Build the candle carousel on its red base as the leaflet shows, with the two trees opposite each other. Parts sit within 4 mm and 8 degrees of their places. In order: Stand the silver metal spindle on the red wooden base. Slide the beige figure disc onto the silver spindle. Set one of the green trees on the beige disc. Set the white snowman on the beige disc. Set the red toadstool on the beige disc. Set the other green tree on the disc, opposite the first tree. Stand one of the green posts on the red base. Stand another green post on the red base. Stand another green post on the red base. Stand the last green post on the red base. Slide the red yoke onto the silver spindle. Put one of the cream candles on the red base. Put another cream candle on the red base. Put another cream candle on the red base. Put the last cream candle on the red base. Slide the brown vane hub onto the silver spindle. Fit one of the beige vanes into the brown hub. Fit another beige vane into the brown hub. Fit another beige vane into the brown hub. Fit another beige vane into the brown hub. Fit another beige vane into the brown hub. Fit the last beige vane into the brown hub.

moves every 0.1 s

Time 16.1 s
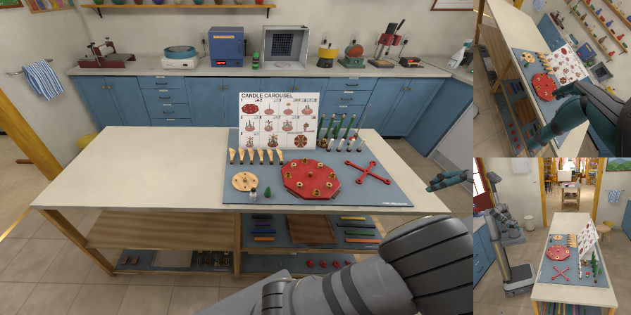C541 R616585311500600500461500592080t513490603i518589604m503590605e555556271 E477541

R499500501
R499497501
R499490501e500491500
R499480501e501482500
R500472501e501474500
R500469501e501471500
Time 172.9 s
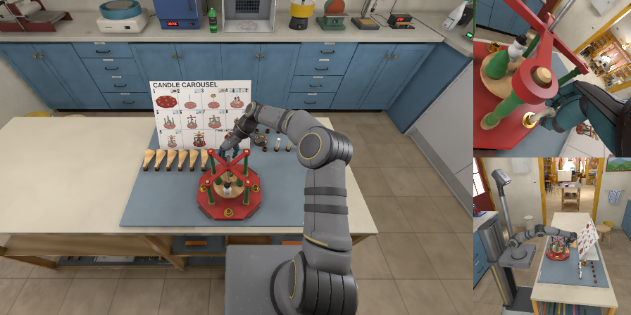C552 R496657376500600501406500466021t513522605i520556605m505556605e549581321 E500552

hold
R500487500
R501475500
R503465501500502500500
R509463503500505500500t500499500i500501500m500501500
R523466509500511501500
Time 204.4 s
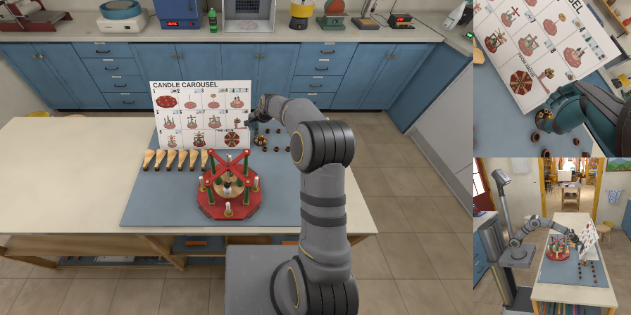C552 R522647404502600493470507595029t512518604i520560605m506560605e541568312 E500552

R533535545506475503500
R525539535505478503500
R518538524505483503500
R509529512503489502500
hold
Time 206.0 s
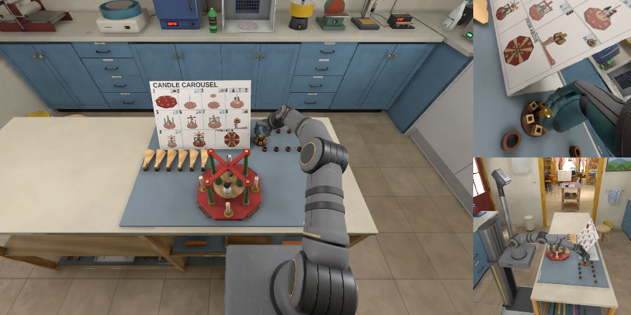C552 R531669418499600500443500582018t512523604i520554606m506555605e554594325 E500552

Rt500504500i500494500m500495500
Rt500504500i500494500m500495500
Rt500499500i500494500m500495500
Rt500504499i499498499m500498499
Rt501510497i499496498m499497498
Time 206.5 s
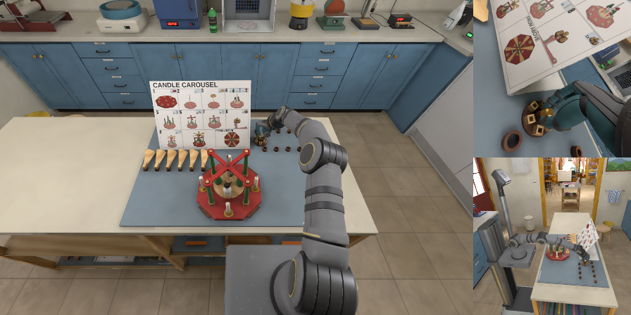C552 R531669418500600500443500582012t512524605i520549606m506550606e554595325 E500552

Rt502517495i498495497m499495497
R500500499t502516495
Ri498493497m500493497
hold
hold
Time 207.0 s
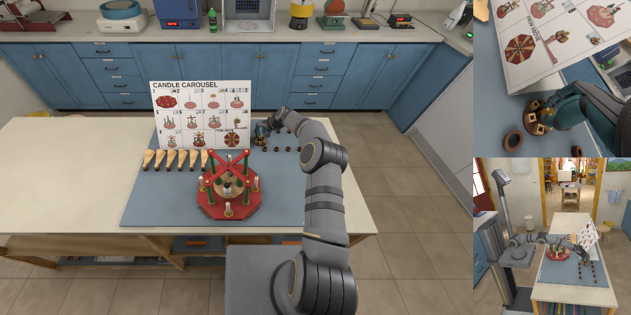C552 R531670418500600500443500582010t513527604i520549605m505551605e554594325 E500552

R501489499i499493498
R501478498500501500500
R500461494499503499500
R499449487499506498500
R495443475498509498500
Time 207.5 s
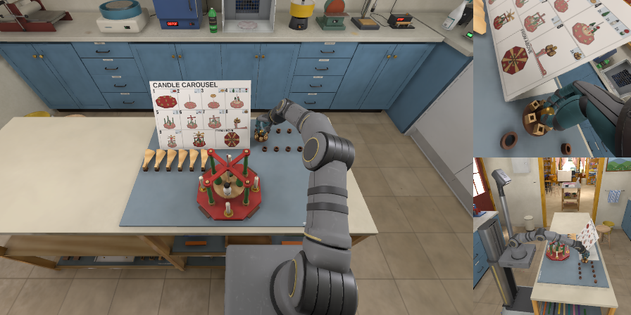C552 R531658416501600499446501584010t513527604i520549605m505551605e553587323 E500552

R492444463498511497500
R486448454497512498500
R481452450498511498500
R474454450498510499500
R470456450499509500500
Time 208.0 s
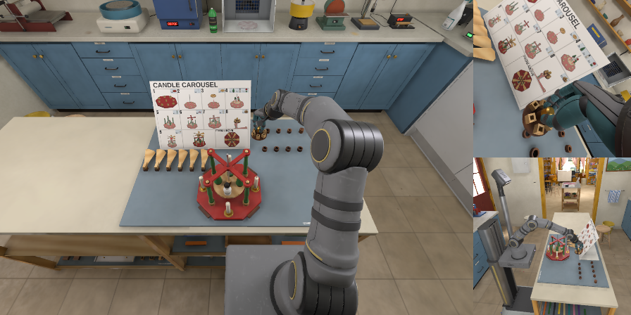C552 R524639398503600497459504591010t513527604i520549605m505551605e547563307 E500552

R468455452499508500500
R467455453500507501500
R469453453500507501500
R470452453500507501500
R472452452500507501500
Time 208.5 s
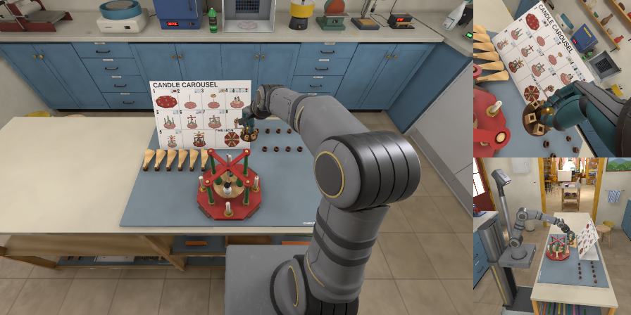C552 R512621380502600498468503595010t513527604i520549605m505551605e540550287 E500552

R472453451500507501500t500514496
R472457449500507501500
R471462446500507501500
R471473445501506501500
R471484447501506501500
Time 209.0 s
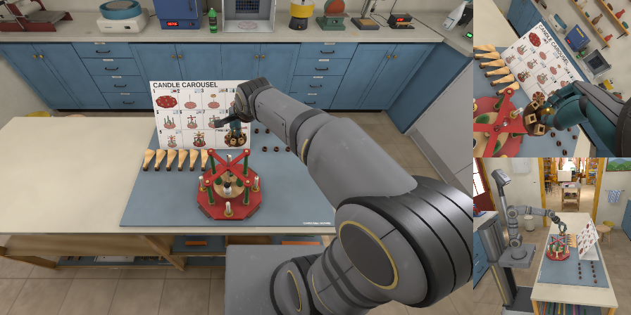C552 R501606360500600499477501597010t512527604i520549605m505551605e540546266 E500552

R477498457
R484507470500504500500
R492509484
hold
R499503498
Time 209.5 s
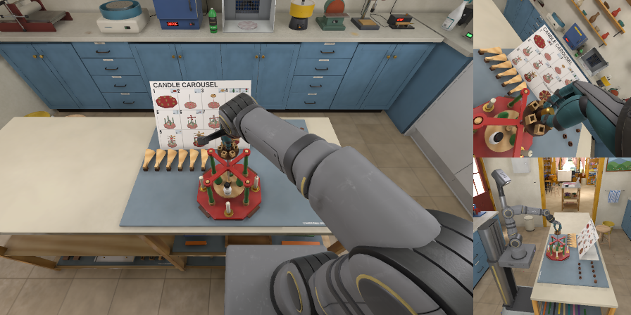C552 R496608350500600500481500598010t512527604i520549605m505551605e540546258 E500552

hold
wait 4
R501499502
hold
Rt502514495
hold
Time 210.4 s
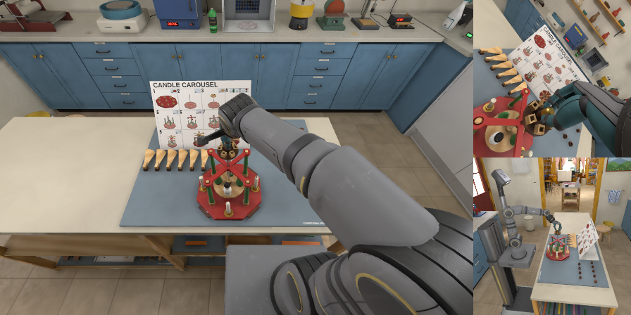C552 R495608350500600500481500598010t512527604i520549605m505551605e540546258 E500552

hold
R500504501501504501500
R499507501501507501500
R499510501501507500500
R500511501500505500500
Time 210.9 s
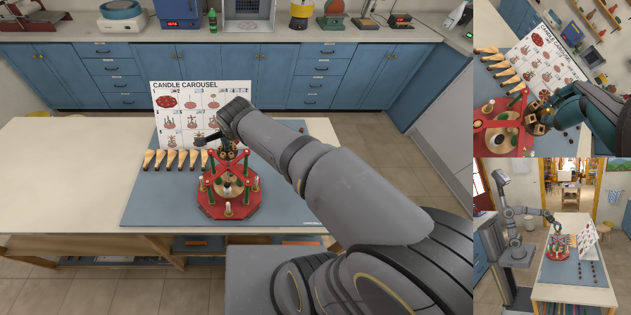C552 R495609350499600500485500599010t512527604i520549605m505551605e540546258 E500552

R501513501
R501515501
R501516501
R501515501
R501511501
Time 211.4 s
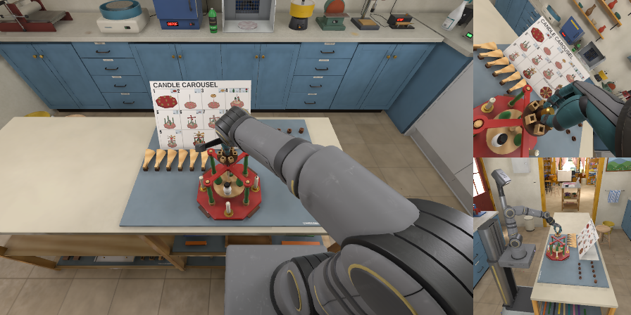C552 R495615351499600500488500599010t512527604i520549605m505551605e539546260 E500552

hold
hold
hold
Rt502510497i499495498m500494497
Rt501504499i500498499m500498499
Rt500499500i500501500m500501500
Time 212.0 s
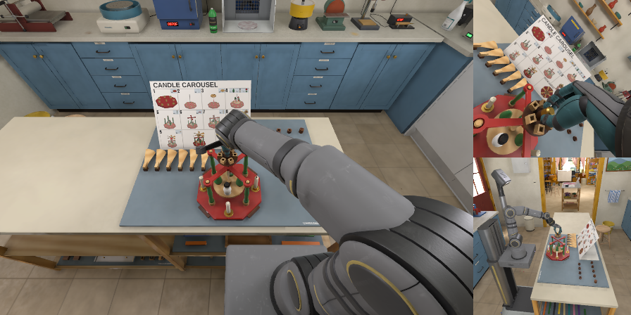C552 R495617351499600500488500599010t512527604i521549605m505551605e539546261 E500552

Ri500502500
Rt500498500m500502500
Rt500498500i500503500m500503500
Rt500494500i500507500m500506500
Ri499507500
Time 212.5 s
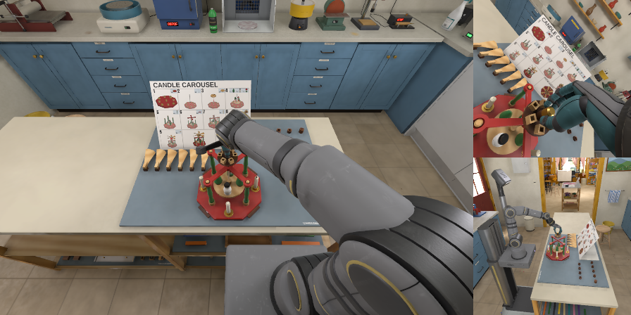C552 R495617351499600500488500599016t512524604i521552605m505554605e539546261 E500552

Rt500497500
hold
hold
hold
R501488501
R501476501
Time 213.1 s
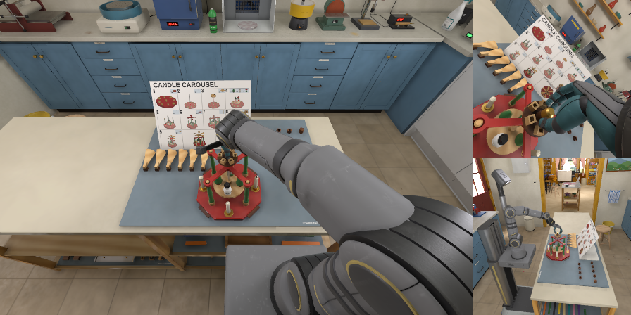C552 R495617351499600500488500599025t512520604i520558605m505558605e539546260 E500552

R500464500
R498462498
R494474494
R493490493
R498506498
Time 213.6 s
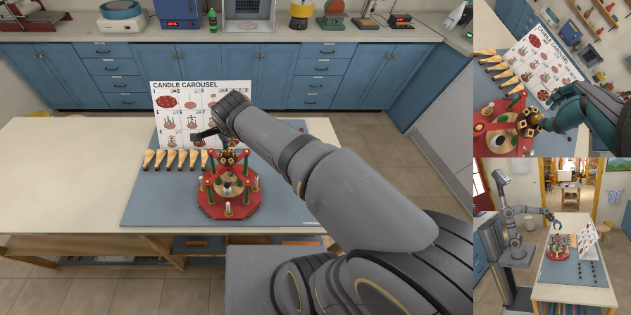C552 R494606350499600500488500599025t512520604i520558605m505558605e540546257 E500552

R506513505
R508512508
R507508506
hold
hold
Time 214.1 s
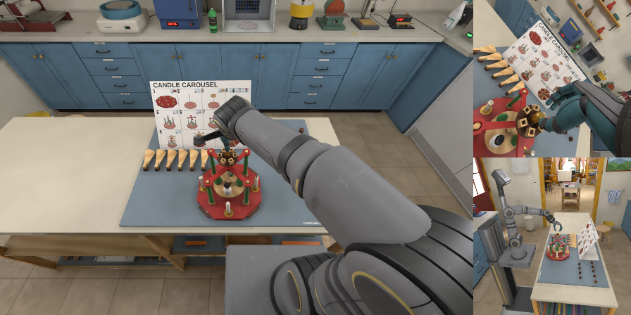C552 R495609351499600500488500599025t512520604i520558605m505558605e540546258 E500552

R501500501
hold
hold
B500506500
B500516500
B500528500
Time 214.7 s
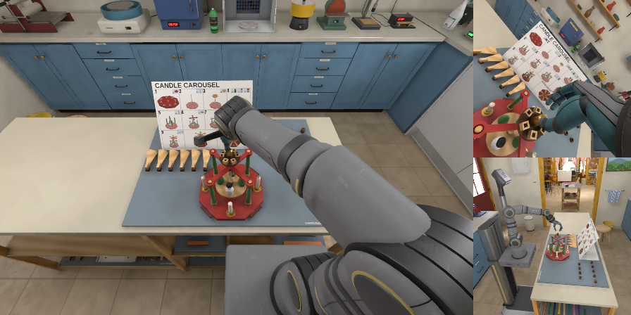C552 R493609351499600500488500599025t512520604i520558605m505558605e538546258 E500552

B500539500
B500549500
B499557500
B499563500
B499568499
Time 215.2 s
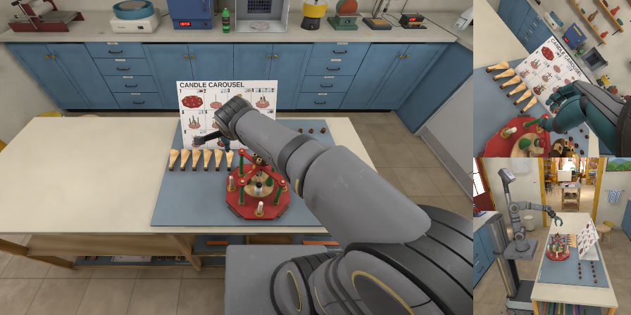C553 R490608352499600500488500599025t512520604i520558605m505558605e538545259 E500552

B500571499
B500571500
B500569500
B499565500
B499558500
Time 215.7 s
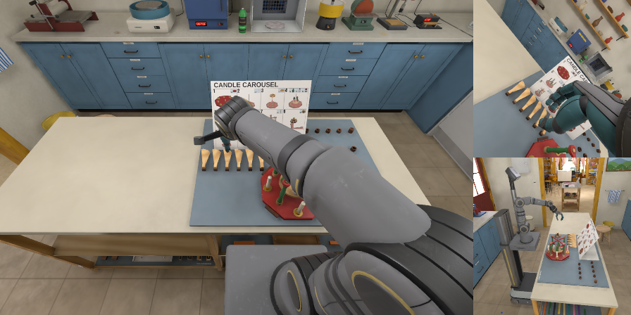C551 R491610350499600500488500599025t512520604i520558605m505558605e536547258 E500552

B500550500
B500541499
B500531499
B500519500
hold
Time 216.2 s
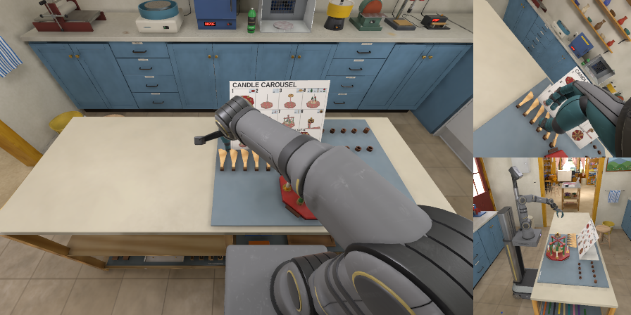C552 R494608349500600500488500599025t512520604i520558605m505558605e540545256 E500552

hold
hold
hold
hold
hold
hold
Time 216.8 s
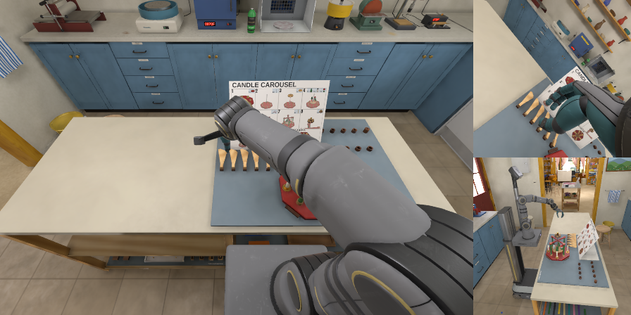C552 R494608348499600500488500599025t512520604i520558605m505558605e539545256 E500552

R509507505499507500500
R517514510499513500500t501501500m500499500
R526522514498520500500i500499500
R530525517498524499500
R532527517498526499500
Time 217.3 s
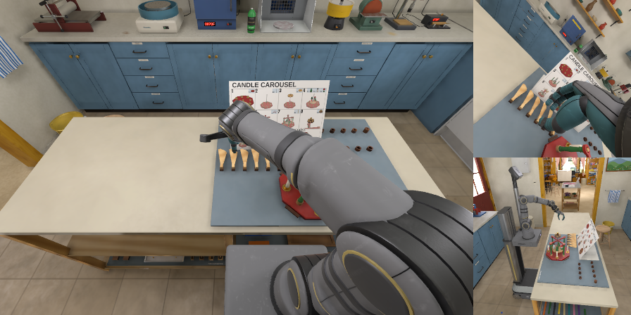C552 R501614352499600498508502600024t513521604i520557605m505557605e538545260 E500552

R533528518498527499500
R533528518498527499500
R533528518498527499500
R533528518499527499500
R533528518499527499500m500499500
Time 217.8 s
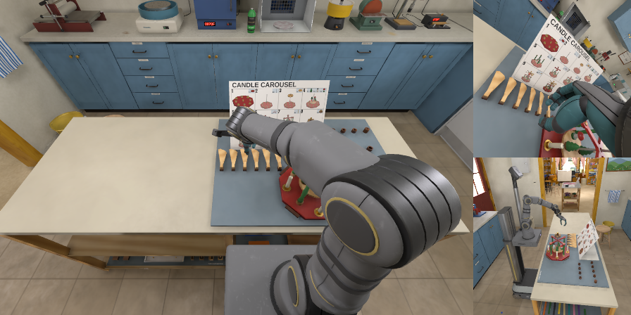C552 R514625359499600496543504590023t513521604i520557605m505557605e538546271 E500552

R533529518499527499500
R533529518500527499500
R533529518500527498500
R533529517500527498500
R533529517500527498500t500501500
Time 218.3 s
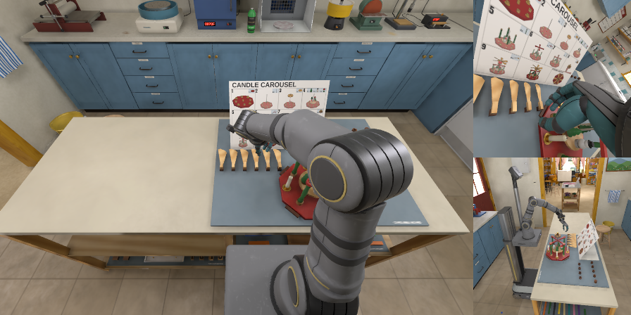C552 R526637366499600495573504568023t513521604i520557605m505556605e538549285 E500552

R533529517500527498500
R532529517500527498500
R531530517500527498500
R531531516501527498500
R530532515501527498500
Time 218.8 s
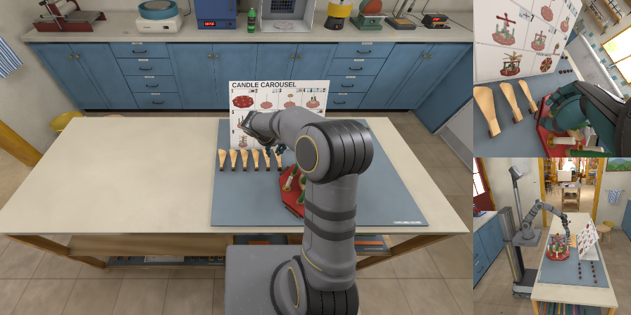C552 R539649372499600495593502537022t513522604i520557605m505556605e538557299 E500552

R528534514501527498500
R526535513500526498500
R521536510500524499500
R516534508500521499500
R510525504501515499500
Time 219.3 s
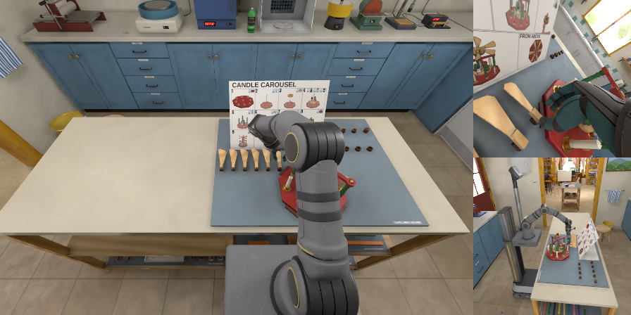C552 R547662377500600495600501505022t513522604i520557605m505556605e537569311 E500552

hold
hold
hold
hold
R501506501
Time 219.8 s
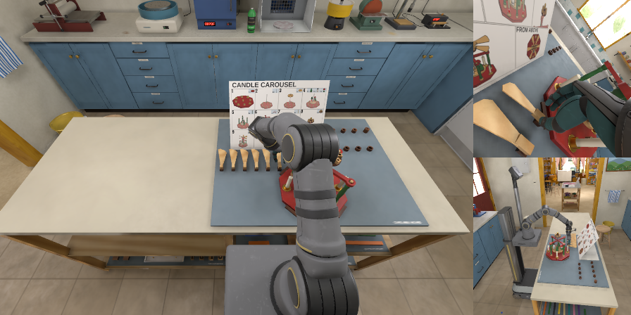C552 R548664377500600496600500500022t513522604i520557605m505556605e537572314 E500552

R501512501500501500500t500502500i500498500m500497500
R501517501t500505500i500495500m500495500
R501518500m500495500
R501513500t500504500i500495500m500495500
R501508500t500504500i500495500m500495500
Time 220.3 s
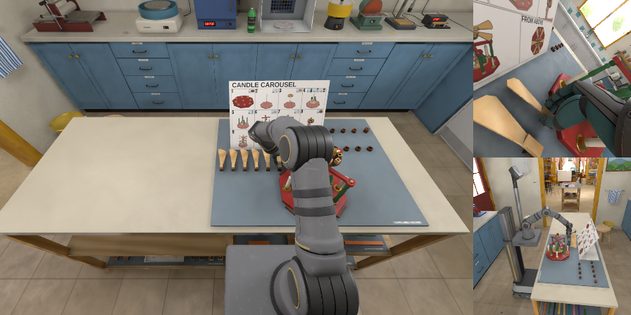C552 R548670377500600496600500499012t513527604i520552605m505551605e536575316 E500552

Rt500504500i500495500m500495500
Rt499500500i500495500m500499500
Rt500502499i500499499m500498499
Rt501508498i499497499m500496498
R500498500t502513496i499495498m499493497
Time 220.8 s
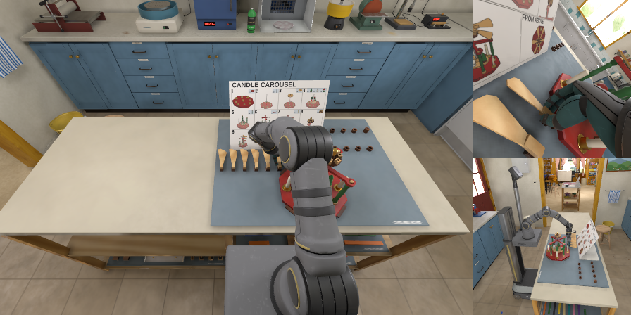C552 R548671377500600496600500499009t513527604i520549605m506549606e536576316 E500552

R500490500t502514496i499494498m499493497
R501479500t501514495i499493497m499492496
R502465501500502500500e506486491
R505453502499505499500
R511443503499509498500m500493497
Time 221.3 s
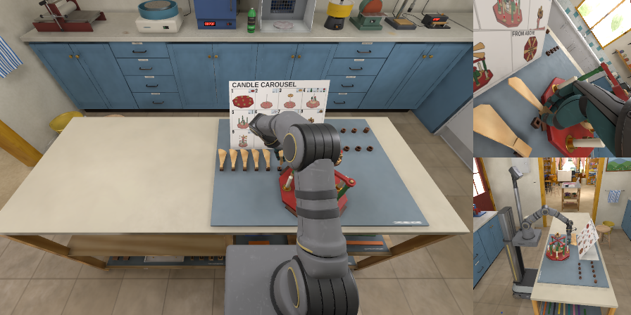C552 R549660378501600496600499497007t513529604i520549605m505548605e537572314 E500552

R516436504498512498500
R521434502498514498500
R525434499499515499500
R529436492500515499500
R532438484501515500500
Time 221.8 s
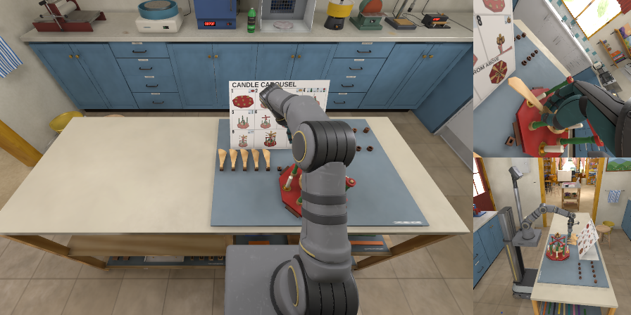C552 R558635377502600495598497478007t513529604i520549605m505549605e540566309 E500552

R535442475502514500500
R535445469502514501500
R537447466502514501500
R537451466502514501500
R538461467502514501500
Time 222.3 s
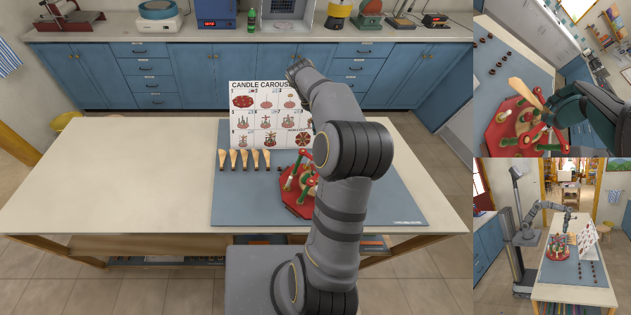C552 R571614366500600498592499460007t513529604i520549605m505549605e544557298 E500552

R536474468501513500500
R531490474501511500500
R524503480500509500500
R515507488
R508505494500503500500
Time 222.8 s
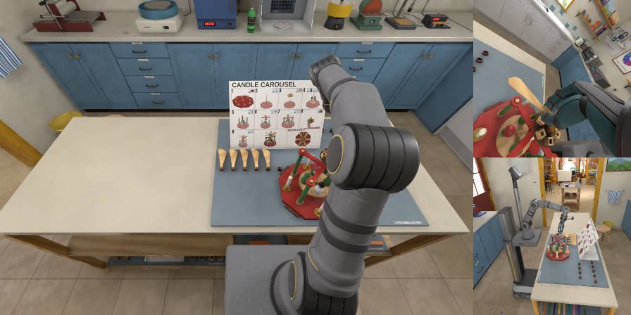C552 R581611357499600499586500449007t513529604i520549605m505549605e546553292 E500552

hold
hold
hold
R500504499500498499500
R499507498500497499500
R499509498
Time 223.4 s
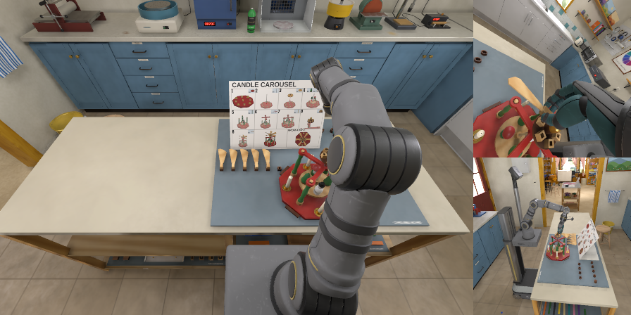C552 R582612356500600499586500449007t513529604i520549605m505549605e546553291 E500552

R500510499
R501511500
R501512500
R500509500
R500505500
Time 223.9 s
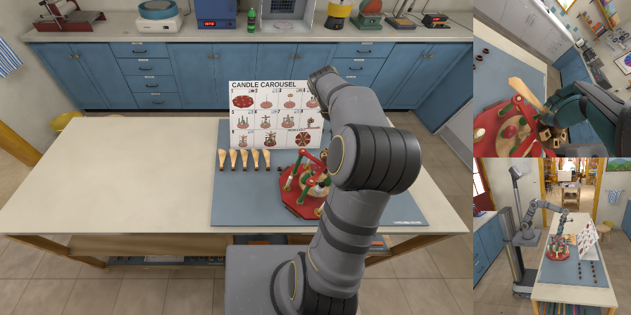C552 R582616356500600499587500451007t513529604i520549605m505549605e546553291 E500552

hold
hold
hold
hold
Rt502510497i499495499m500494498
Rt500503499i500498499m500498499
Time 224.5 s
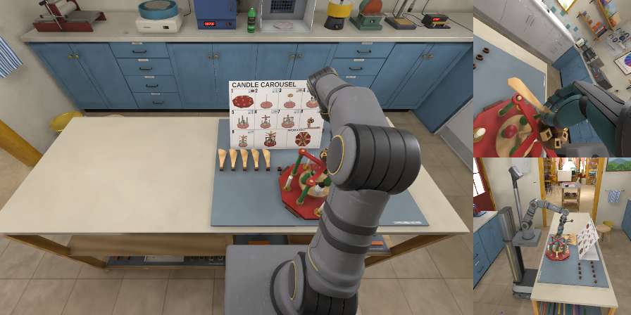C552 R582617356500600499587500451007t513529604i520549605m506549605e546553291 E500552

Rt500499500i500501500m500501500
hold
Rt500499500i500502500m500502500
Rt500498500i500503500m500503500
Rt500497500i500503500m500504500
hold
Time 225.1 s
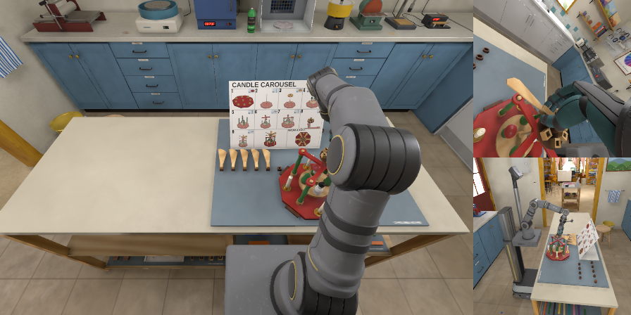C552 R581617356500600499587500450014t513526604i520552605m506552605e546553291 E500552

Ri500502500m500503500
hold
Rm500501500
hold
hold
R501488500
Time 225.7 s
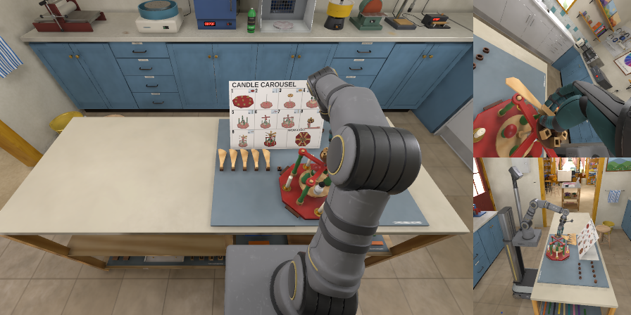C552 R581617356500600499587500451018t513524604i520554605m506555606e546553291 E500552

R500476501t500499500i500501500
R495469501500498500500
R487471503500496500500m500501500
R472484507500492500500i500501500
R458499510499489500500t500499500
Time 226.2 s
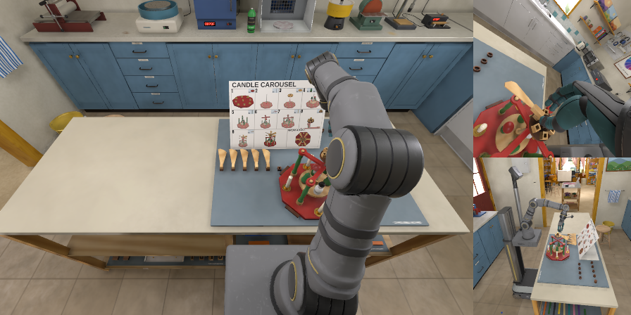C552 R577608357500600500589500455019t513523604i520555605m506556606e545552289 E500552

R448520514499487500500e492502506
R445536516499487500500t500499500i500501500m500501500
R447549518499486501500
R450555520499486501500
R454559522499486501500
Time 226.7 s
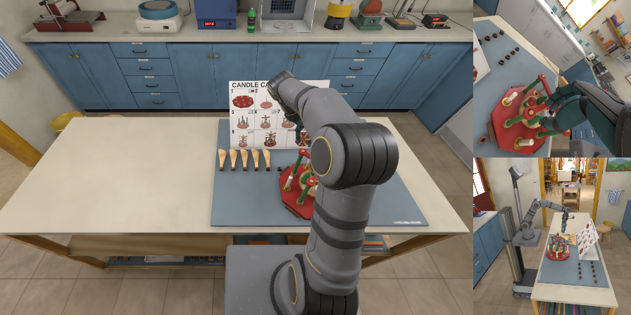C552 R556623364500600498596499472021t513523604i520556605m506557606e541554294 E500552

R457561523499486501500
R460564523499486501500
R463565523499487501500
R466567523500487500500
R470567522500487500500
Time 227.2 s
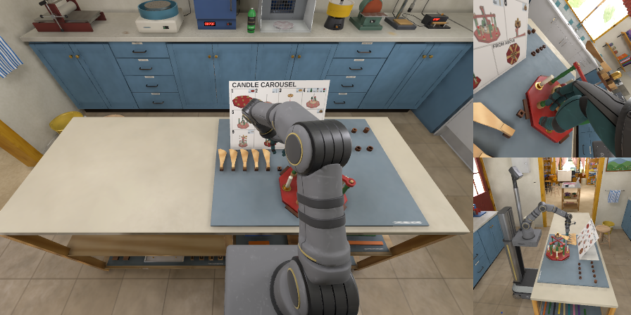C552 R541648373501600496599499490021t513523604i520556605m506557606e536564307 E500552

R476561518500488500500
R483551513500490501500
R491533507e497518513
R496518503
hold
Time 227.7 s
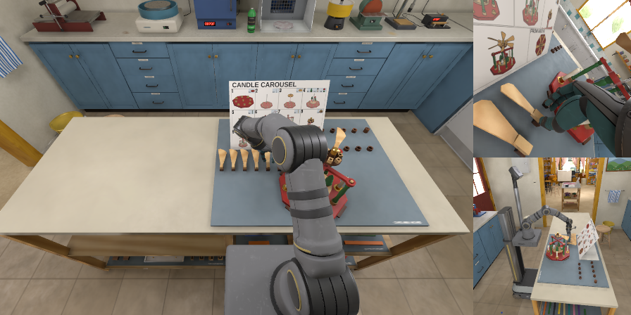C552 R536664377501600496600499500021t513523604i520556605m506557606e532574314 E500552

hold
R501500500
hold
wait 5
R501505500
R501512501t500503500i500498500m500496500
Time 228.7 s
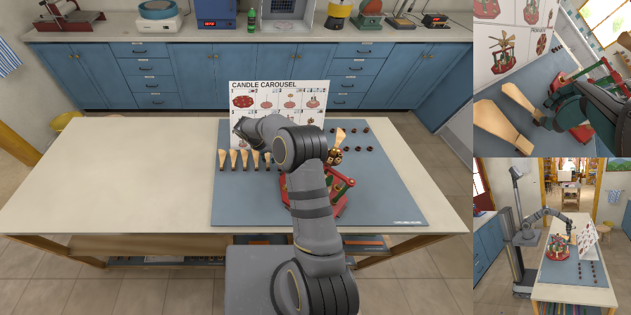C552 R536665377500600496600500500021t513523604i520556605m506557606e533574315 E500552

R501518501t500505500i500495500m500494500
R501519501
R501514500t500504500i500495500m500494499
Rt500504500i500495500m500494500
Rt500504500i500495500m500494500
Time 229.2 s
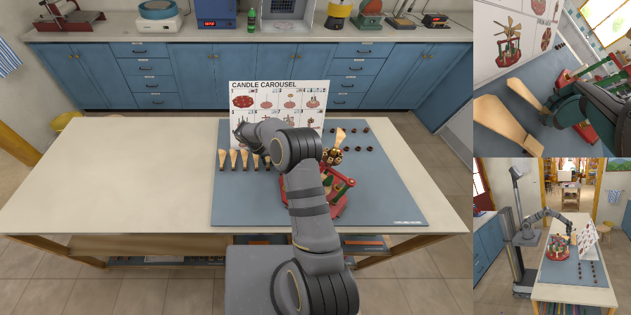C552 R536670377501600496600499500010t513527605i520550605m506550606e532578317 E500552

Rt500499500i500495500m499500500
Rt500504499i499498499m499497498
Rt501509497i499497498m499495497
R500499500t501515495i498495497m500492496
R501490500
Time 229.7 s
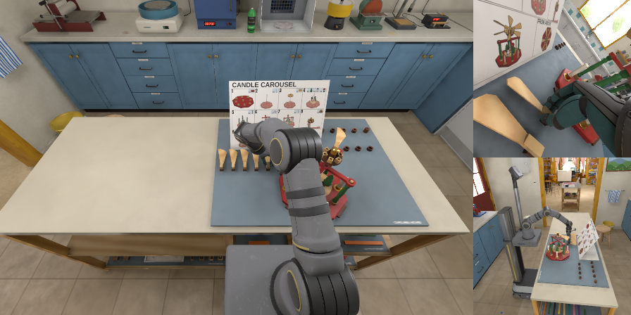C552 R536670377500600496600500500007t513529604i520549605m506549605e532578317 E500552

R501480500500499500500i499494498
R504466498500497500500
R509455496500494501500
R516446492500490501500
R523441489499488502500
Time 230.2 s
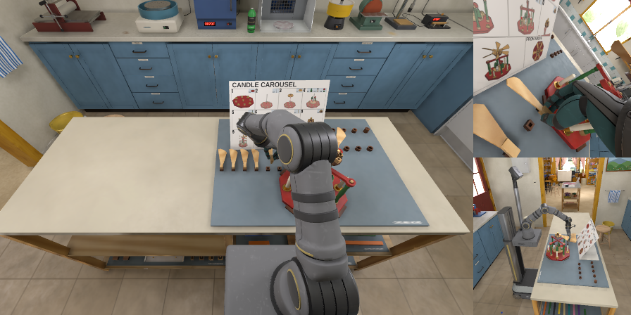C552 R538658376500600496600500505007t513529604i520549605m506548605e534569311 E500552

R528439486499486502500
R532438484499486502500
R533438483500486501500
R533438482500487501500
R533439482501487501500
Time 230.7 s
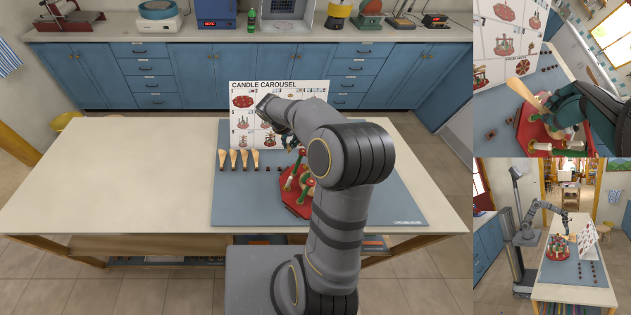C552 R550632370498600496597503525007t513529604i520549605m506548605e540554294 E500552

R534440481501487500500
R537442479502487500500
R538446477501487500500
R540458477501488500500
R539472477501489500500
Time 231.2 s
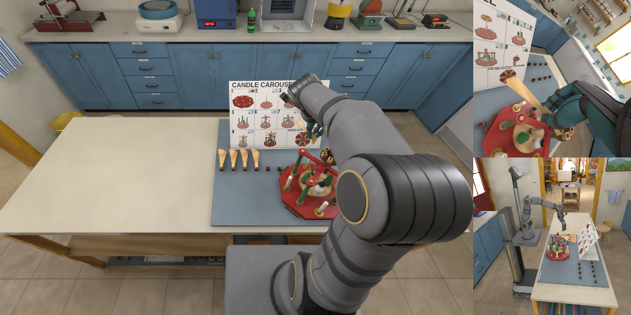C552 R564611361498600498591502542007t513529604i520549605m506548605e542546274 E500552

R533489481501491500500
R526502486500493501500
R516506492
hold
R504502499
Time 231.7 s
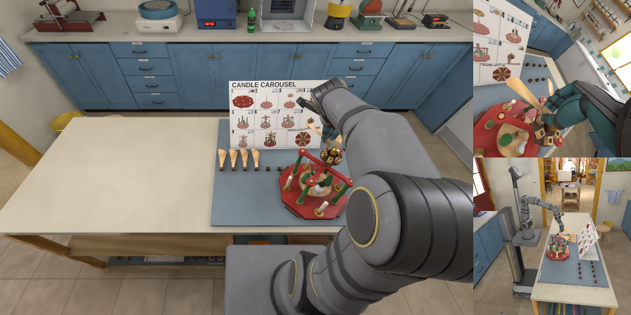C552 R572611357498600498587503549007t513529604i520549605m506548605e542545267 E500552

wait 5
R500500501
R500501501
hold
hold
hold
hold
R502503502499500500500
